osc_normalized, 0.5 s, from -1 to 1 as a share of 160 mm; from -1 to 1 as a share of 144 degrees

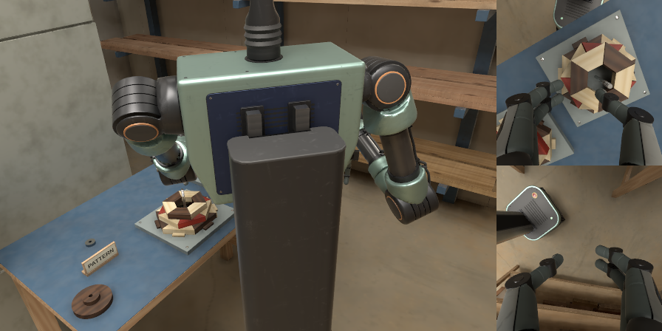R 361 -300 182, 0 0 -100, 86 -51 0, 48, tips 0 -33 146, 12 32 147, -12 32 147. L 555 170 162, -17 -5 -98, -24 97 0, 47, tips 0 33 145, 12 -31 147, -12 -32 147. Base. Camera -639 132 883, 86 -11 -50, -16 -99 -6

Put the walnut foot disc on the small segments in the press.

[0.000, 0.011, 0.003, -0.001, 0.000, 0.000, 0.24, 0.000, 0.000, 0.000, 0.000, 0.000, 0.000, 0.000, 0.000, 0.000, -0.002, 0.010, -0.001, -0.001, 0.000, 0.000, 0.25, 0.000, 0.000, 0.000, 0.000, 0.000, 0.000, 0.000, 0.000, 0.000, 0.132, -0.377, 0.049]
